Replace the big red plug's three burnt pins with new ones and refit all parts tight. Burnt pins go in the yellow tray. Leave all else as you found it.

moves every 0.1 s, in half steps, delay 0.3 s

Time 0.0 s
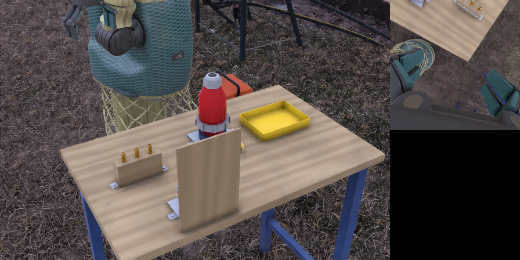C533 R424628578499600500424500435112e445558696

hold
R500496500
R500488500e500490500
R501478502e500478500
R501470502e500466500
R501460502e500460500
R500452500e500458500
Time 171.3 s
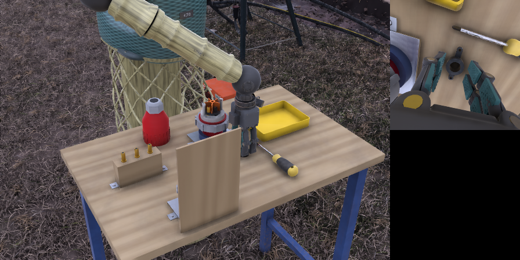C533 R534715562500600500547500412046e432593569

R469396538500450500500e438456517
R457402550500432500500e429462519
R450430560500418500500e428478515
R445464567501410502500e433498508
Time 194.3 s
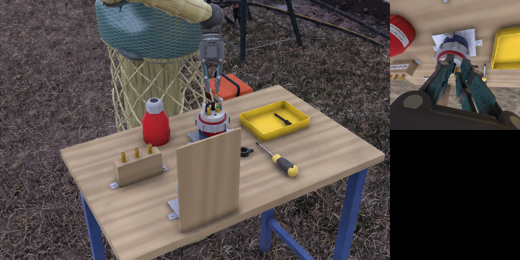C533 R511689603500587450600500499016e424580574

R500534480e497526488
R501528482e498526490
R499522487
R499516492
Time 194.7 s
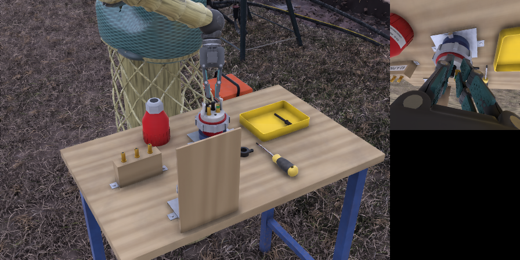C533 R511693600499587450600500499016e424582573

hold
R502500499
R503498501500500500491
hold
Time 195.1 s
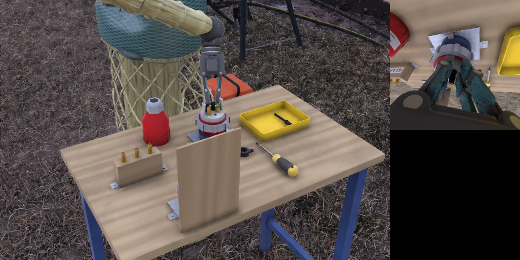C533 R511698597499587450600500499016e424586572

hold
R500500500
hold
hold
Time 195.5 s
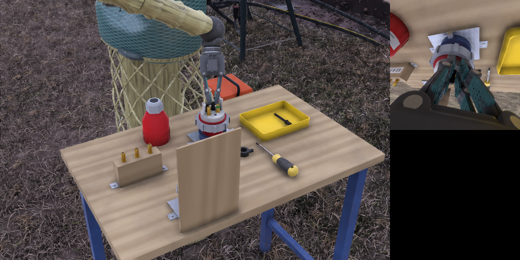C533 R511698598499587450600500499011e424586572

R500490500
R500476500
R500450500e482470513
R501430502e470462516
R501414502e463454521
R501408502e462450524
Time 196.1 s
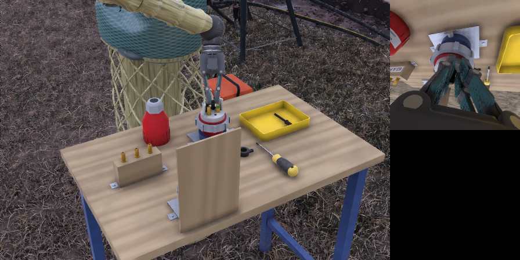C533 R511694597499587450600500499011e422582573

R509406500506496499500e456456524
R519414498515492500500e455468522
R534438493528486503500e467494509
R553468491541480503500e483522492
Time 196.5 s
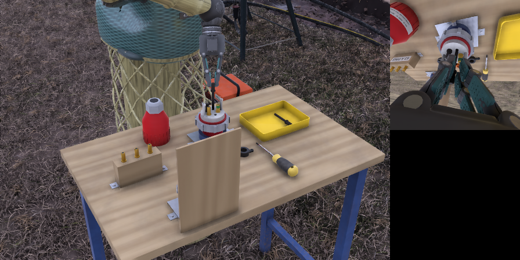C533 R511675598500587451600500499011e413572578

R582506487558474507500e523552472
R604540483566468510500e566580457
R616572485565470512500e604596453
R615592487559476513500e627606460
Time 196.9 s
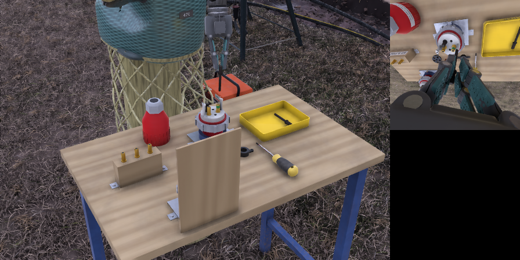C533 R520664597502597474599501512011e411576577

R613606493553478515500e643616470
R609610499549478515500e651622484
R598610504542482516500e644620498
R581602509535484515500e628610510
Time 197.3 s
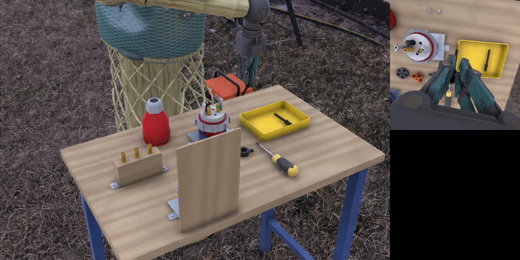C533 R545680593491597521595501533011e437598568

R554584517525488511500
R527566521514494507500
R505550522
R494540520501498502500
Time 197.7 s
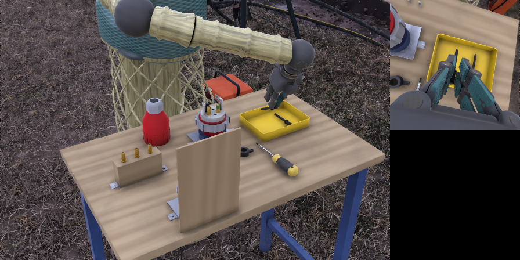C533 R563699594477586546590500544011e459616569

R496528511
R502526499500500500500
R506528493e503522501
R504530494e503524501
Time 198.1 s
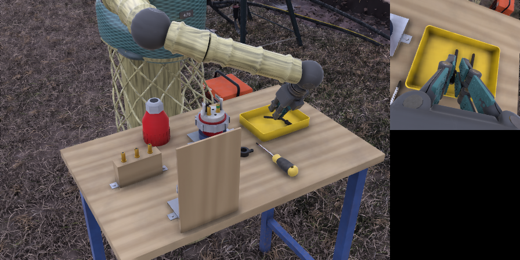C533 R565711598473582550588500547011e467625571

R502528495
R501522497
R500514500
hold
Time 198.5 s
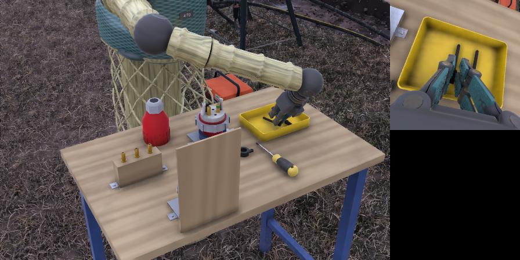C533 R566717597473582551588500547011e469629571

R500502500
hold
R500502500500500500510
R500502500500500500509
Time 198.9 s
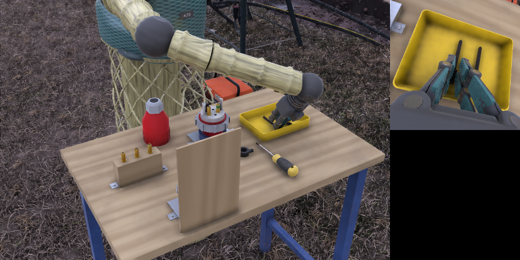C533 R566719597473582550588500547011e469630571

hold
hold
R500494500
R504480494497500499500
